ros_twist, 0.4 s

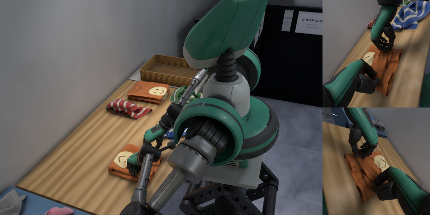R 328 -78 34, 0 0 -100, 85 53 0, 0, tips 17 50 120, 21 62 126, 4 56 125, -13 52 122, -28 54 109. L 322 55 38, 0 -1 -100, -78 62 -1, 0, tips 16 -47 121, 16 -60 126, 3 -54 124, -13 -51 122, -28 -53 110. Base. Camera -108 918 978, 31 -78 -55, -94 -35 -3

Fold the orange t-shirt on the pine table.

right_twist: {linear: {x: 0.000, y: 0.000, z: 0.000}, angular: {x: 0.00, y: 0.00, z: 0.00}}
right_gripper: {position: 0.000}
right_thumb: {thumb_x: 0.000, thumb_y: 0.000, thumb_z: 0.000}
right_index: {index_x: 0.000, index_y: 0.000, index_z: 0.000}
right_middle: {middle_x: 0.000, middle_y: 0.000, middle_z: 0.000}
right_ring: {ring_x: 0.000, ring_y: 0.000, ring_z: 0.000}
right_little: {little_x: 0.000, little_y: 0.000, little_z: 0.000}
left_twist: {linear: {x: -0.003, y: 0.001, z: -0.001}, angular: {x: 0.00, y: 0.00, z: 0.00}}
left_gripper: {position: 0.026}
left_thumb: {thumb_x: -0.012, thumb_y: 0.107, thumb_z: 0.036}
left_index: {index_x: 0.003, index_y: -0.070, index_z: 0.019}
left_middle: {middle_x: -0.002, middle_y: -0.050, middle_z: 0.010}
left_ring: {ring_x: 0.000, ring_y: -0.029, ring_z: -0.001}
left_little: {little_x: 0.000, little_y: -0.034, little_z: 0.000}
cmd_vel: {linear: {x: 0.000, y: 0.000}, angular: {z: 0.000}}
